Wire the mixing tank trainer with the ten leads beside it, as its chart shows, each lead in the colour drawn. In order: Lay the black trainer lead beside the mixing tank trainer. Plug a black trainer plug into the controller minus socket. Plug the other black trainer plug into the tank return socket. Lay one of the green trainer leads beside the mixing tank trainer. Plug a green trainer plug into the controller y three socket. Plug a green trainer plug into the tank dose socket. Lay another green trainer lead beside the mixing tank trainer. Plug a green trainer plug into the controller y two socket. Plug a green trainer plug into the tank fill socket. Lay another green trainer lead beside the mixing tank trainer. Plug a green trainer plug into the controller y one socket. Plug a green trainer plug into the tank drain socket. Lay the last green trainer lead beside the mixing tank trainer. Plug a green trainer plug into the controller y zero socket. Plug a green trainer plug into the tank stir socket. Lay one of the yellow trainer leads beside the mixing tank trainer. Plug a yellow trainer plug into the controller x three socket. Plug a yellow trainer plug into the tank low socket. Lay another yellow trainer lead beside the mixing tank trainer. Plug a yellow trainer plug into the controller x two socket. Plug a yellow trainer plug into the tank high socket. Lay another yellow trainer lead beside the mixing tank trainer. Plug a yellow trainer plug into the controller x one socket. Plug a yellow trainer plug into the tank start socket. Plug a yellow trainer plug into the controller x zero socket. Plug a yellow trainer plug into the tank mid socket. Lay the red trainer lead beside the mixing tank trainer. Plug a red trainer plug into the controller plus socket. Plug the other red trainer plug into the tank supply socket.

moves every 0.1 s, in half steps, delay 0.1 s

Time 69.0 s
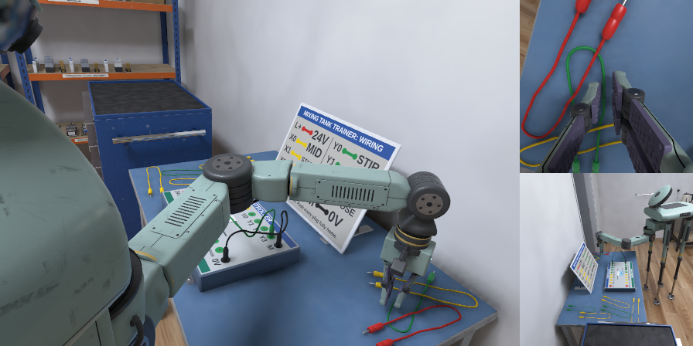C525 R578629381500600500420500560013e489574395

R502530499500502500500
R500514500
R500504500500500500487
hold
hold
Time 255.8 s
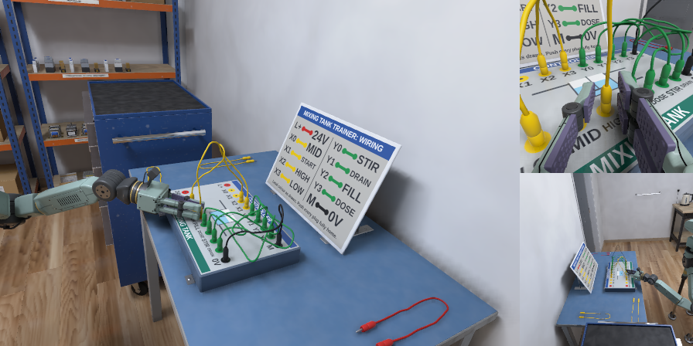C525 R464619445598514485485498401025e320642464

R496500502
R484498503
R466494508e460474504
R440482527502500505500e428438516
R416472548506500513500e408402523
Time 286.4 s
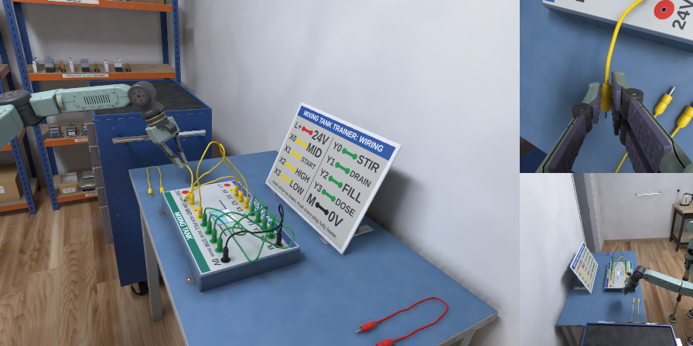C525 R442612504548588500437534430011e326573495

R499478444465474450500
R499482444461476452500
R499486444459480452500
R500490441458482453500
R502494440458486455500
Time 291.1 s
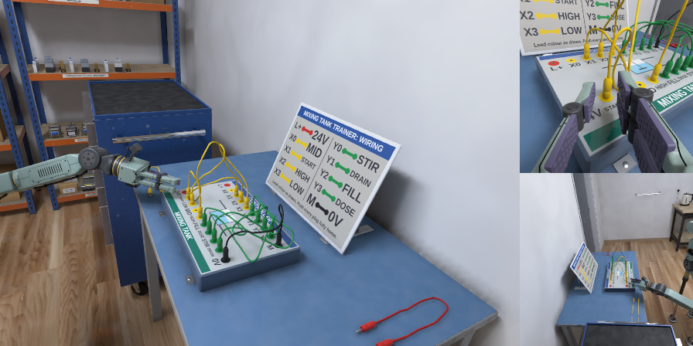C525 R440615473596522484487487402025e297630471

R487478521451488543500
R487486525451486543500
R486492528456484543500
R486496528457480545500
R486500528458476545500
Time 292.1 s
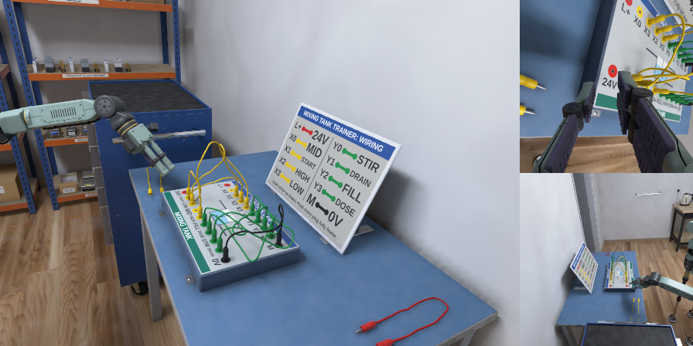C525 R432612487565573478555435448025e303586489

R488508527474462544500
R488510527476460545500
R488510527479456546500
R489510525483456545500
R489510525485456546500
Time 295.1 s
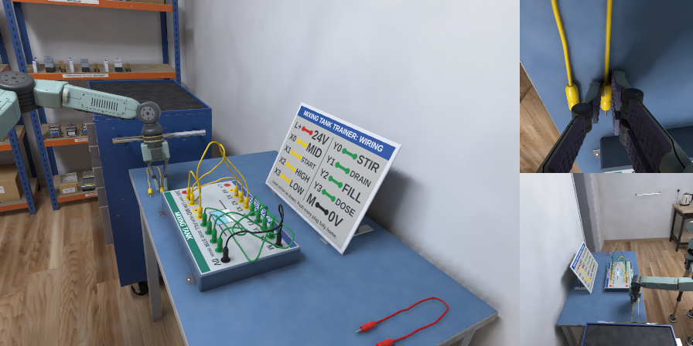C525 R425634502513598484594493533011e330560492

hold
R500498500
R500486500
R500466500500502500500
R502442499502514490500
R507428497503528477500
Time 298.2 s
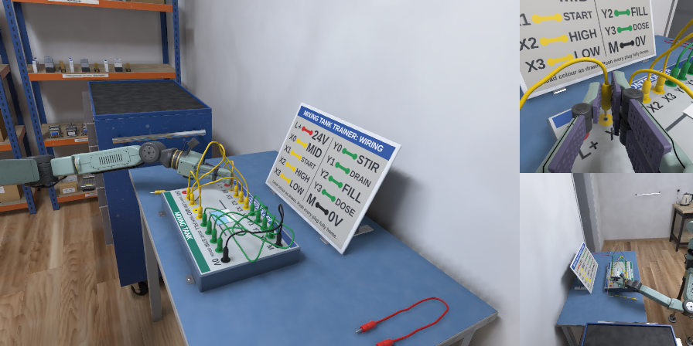C525 R482614486597519484484500401011e334620489

hold
hold
hold
hold
hold
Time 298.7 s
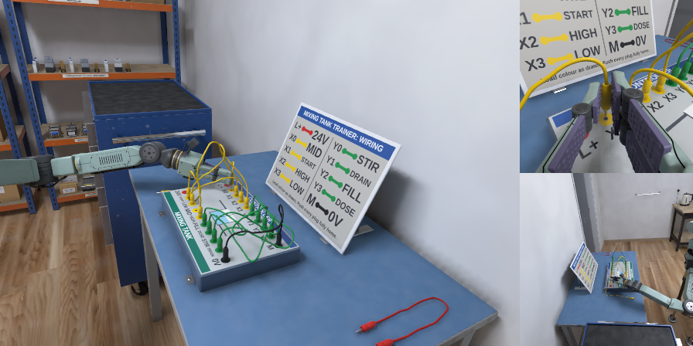C525 R482614486597520484484500401011e334620489

R502502499
R502506499
R500508500
R500508500
R500512500
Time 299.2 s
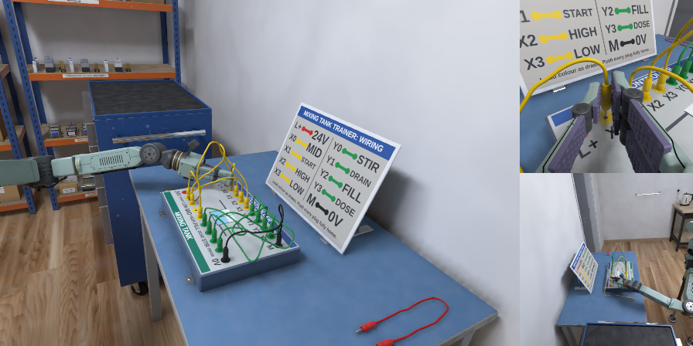C525 R482615486597520484484500401011e334620489

R500514500
R500510500
hold
hold
R502516499502500504500
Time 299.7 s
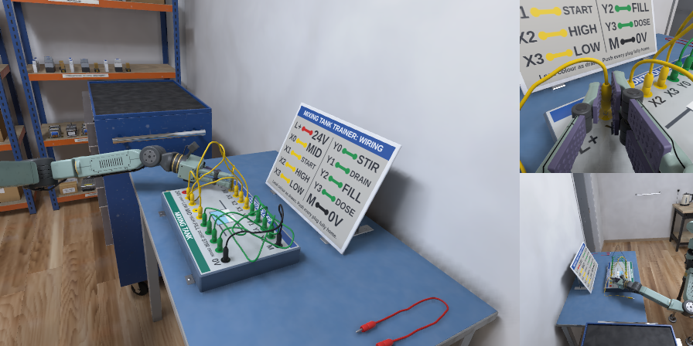C525 R482617486597519484484500401011e334622488

R502526499501500506500
R502532499501500508500
R502532499
R502530499
hold
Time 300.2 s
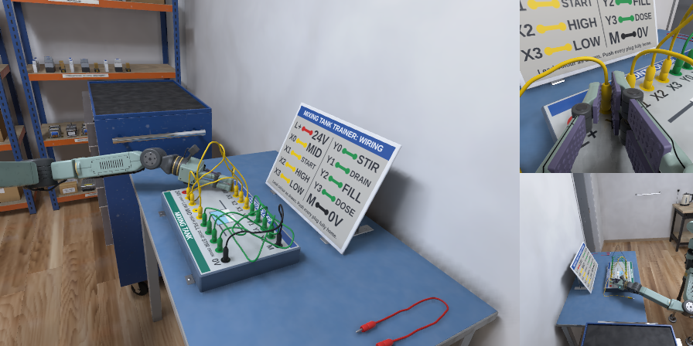C525 R482619486597521485484500401011e334622488

hold
R502510499500500504500
R500500500500500500500
R500498500
R500498500500500500514
hold
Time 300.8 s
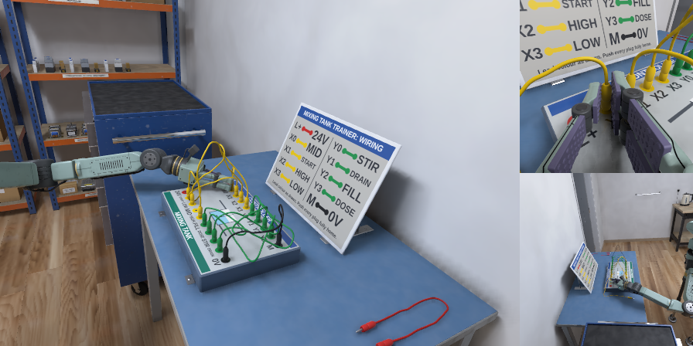C525 R482619486597520485485500401011e334623488

hold
hold
hold
hold
R496500502
R484496503
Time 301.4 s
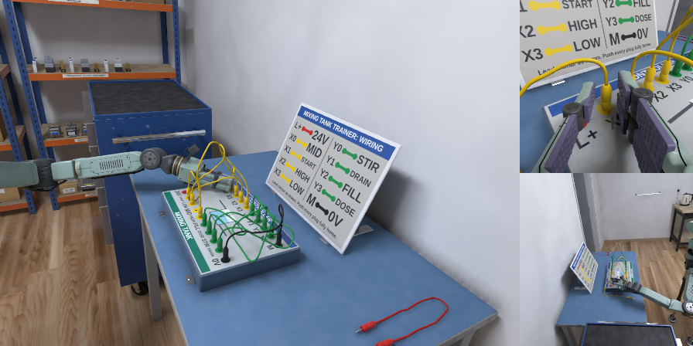C525 R482619486597520485485500401025e334622488

R466490506499500503500
R446474511497500512500
R434456514496500526500
R441444515494500546500
R456448515492500562500
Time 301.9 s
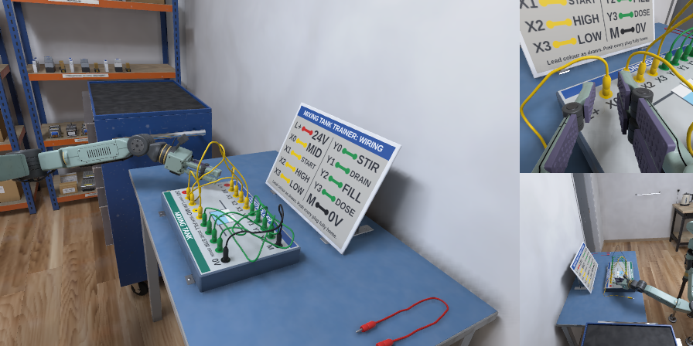C525 R472614488595528485485497401025e325616490

R456464515493498569500
R450482515494494570500
R444500518495492572500
R448510516496490571500
R451518517500488570500
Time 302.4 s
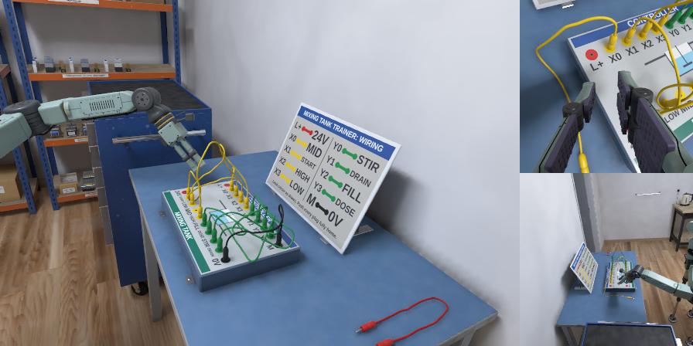C525 R458607492564575484495484401025e331580496

R453522516502488569500
R452526515505486570500
R454530514506486569500
R454536516508488562500
R454542516510488552500
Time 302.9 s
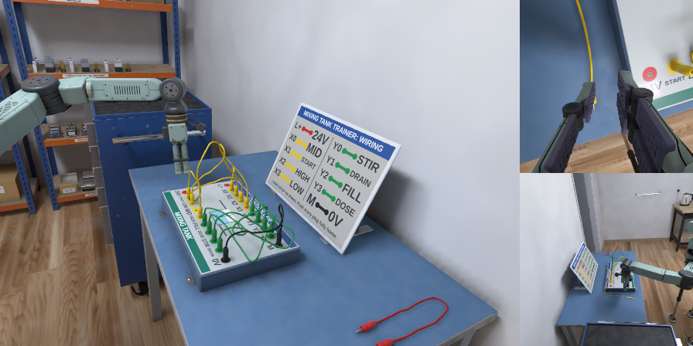C525 R444614496505599490518489402025e350560493

R464544512508492534500
R481538506
R492524501
hold
R500500500
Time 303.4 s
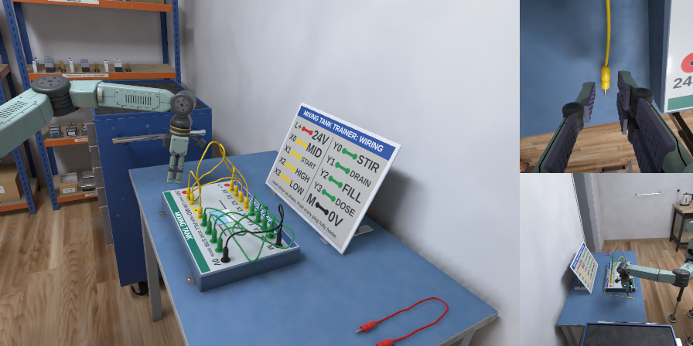C525 R438623498485599493524497403025e357560491

hold
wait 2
R502512499
R502524499498502501500
R502542499
R500550500
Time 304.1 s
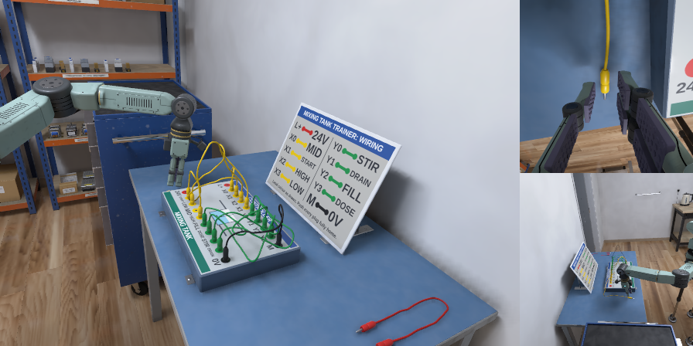C525 R438626498485599493523496403025e357561492

R500544500
R500530500
hold
R500504500500500500475
hold
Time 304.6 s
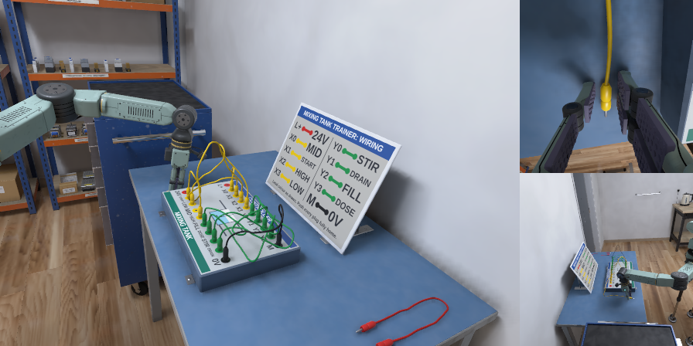C525 R438634498485599493523496403025e358566493

hold
hold
hold
R500502500
hold
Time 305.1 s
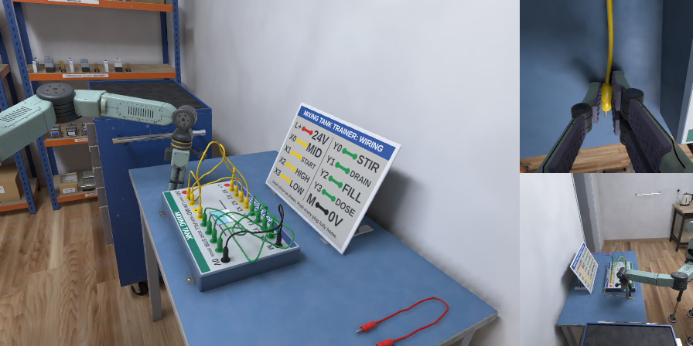C525 R438634498485599492523496403011e358566493

hold
hold
hold
R500500500
R500486500
R499468498501502497500
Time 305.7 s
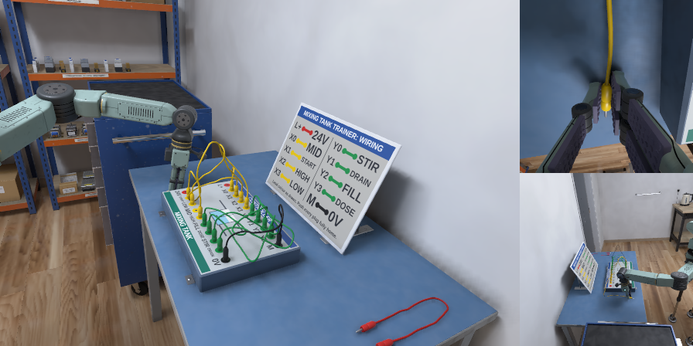C525 R438634498485599492523496403011e358566493

R499438492498504486500
R498416486494506472500
R495408478491508456500
R493414470491512445500
R493422459492512438500
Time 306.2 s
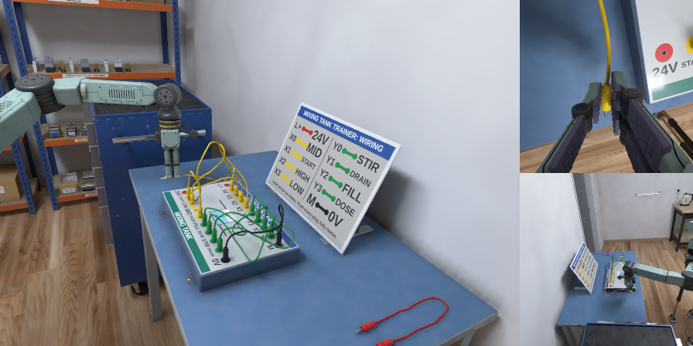C525 R437616494509599490516489402011e345560493

R494430450493512435500e376550502
R494436441495512434500e383570497
R495444434497512434500
R505460426498510435500
R516476421500510435500
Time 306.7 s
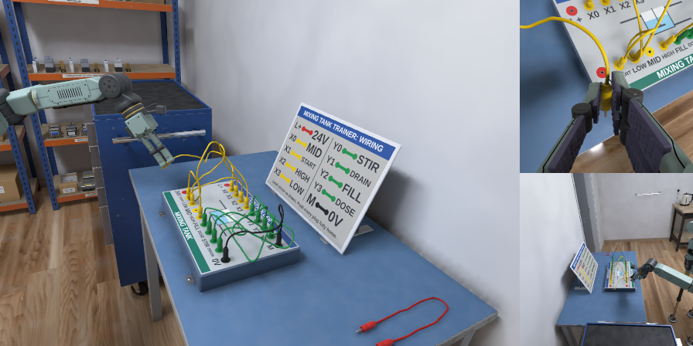C525 R436599479560578485497484401011e314572492

R529500422503508433500
R540520428503506433500
R549538433506504434500
R554548439506502438500e512676458
R561554445504500455500
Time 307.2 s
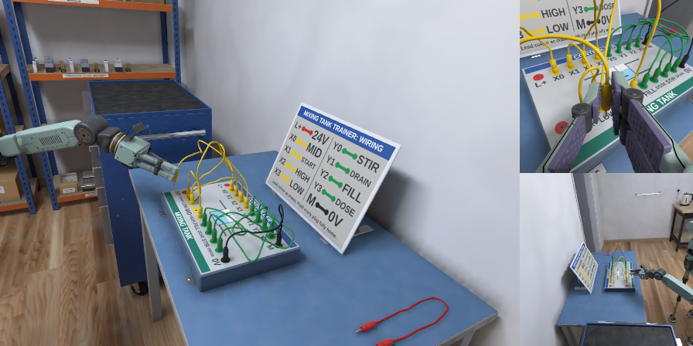C525 R446602461593533484485495401011e303603486

R566558456502500471500
R553548472
R535534485
R517518495
R507508497500500500500
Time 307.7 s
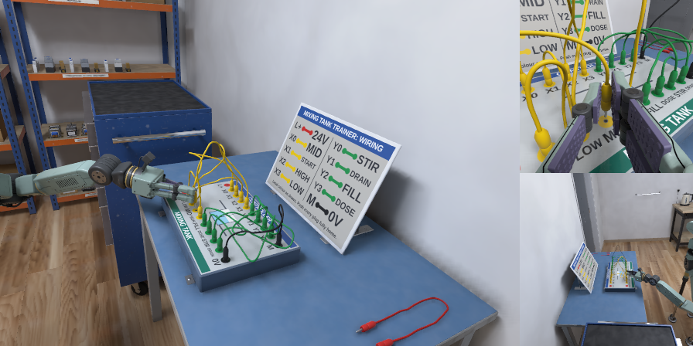C525 R458613454598516484484500401011e314632479

hold
hold
hold
R498504501
R499508503
R499510503
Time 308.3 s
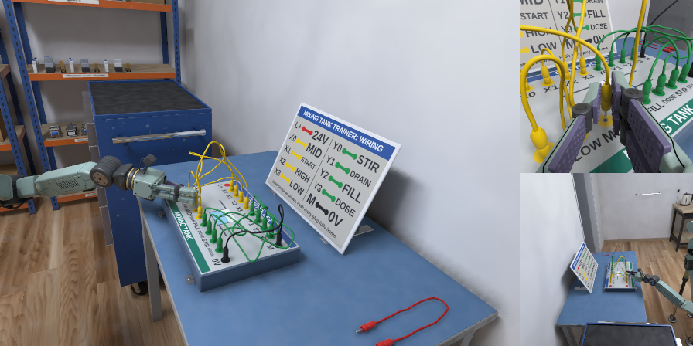C525 R459614454598516484484500401011e315633478

R500510500
R500510500
R500512500
R500510500
hold
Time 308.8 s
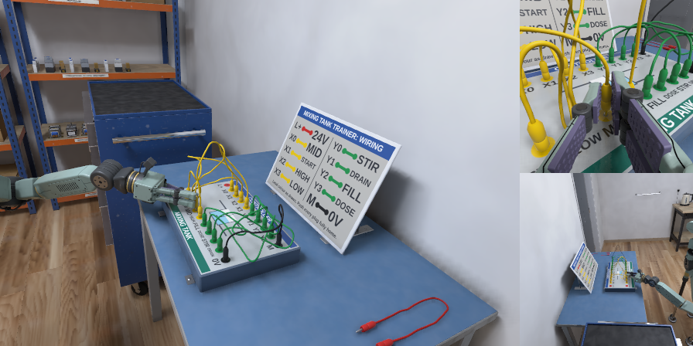C525 R459617454598515484484500401011e314634477

R501506502499500503500
hold
hold
R502516499500500504500
R503526501501500508500
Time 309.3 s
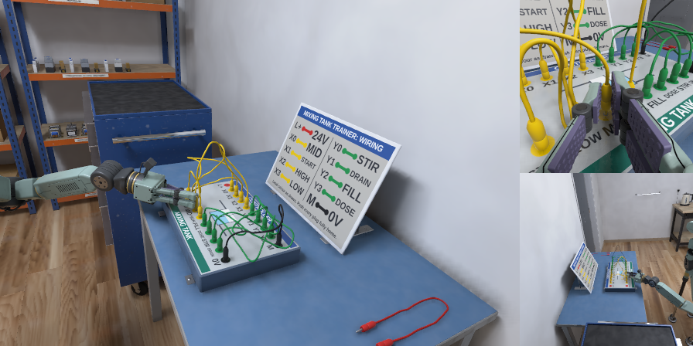C525 R459617454598515484484499401011e314634477

R503530501
R503534501
R503530501501500506500
hold
hold
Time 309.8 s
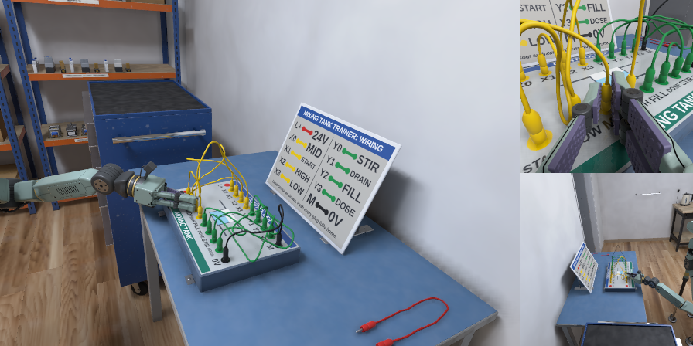C525 R459620454598515484484500401011e313635476

R503512501501500506500
R500500500499500503500e501494506
R500498500e500494504
R500498500500500500514e501496502
hold
hold
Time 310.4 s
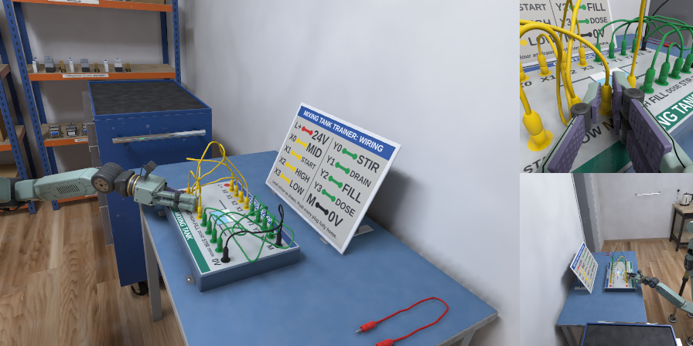C525 R459619454598516484484500401015e313635477

hold
R497500503
R485498505
R466494506499500503500
R436482504496498506500
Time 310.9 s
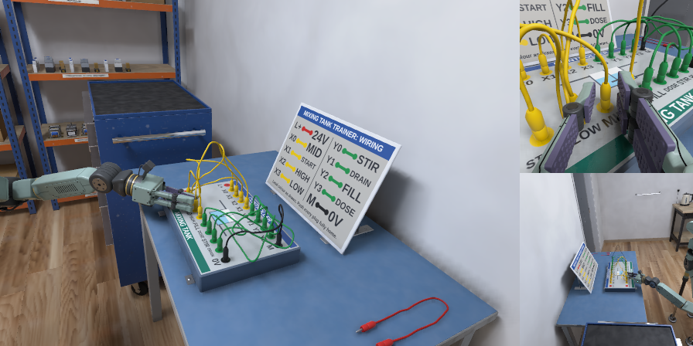C525 R457619454597516484484499401025e312634476

R416462498491498510500
R434430494484496524500e461422526
R467402495477492536500e517388564
R494388496471490543500e559356583
R506386499473486543500
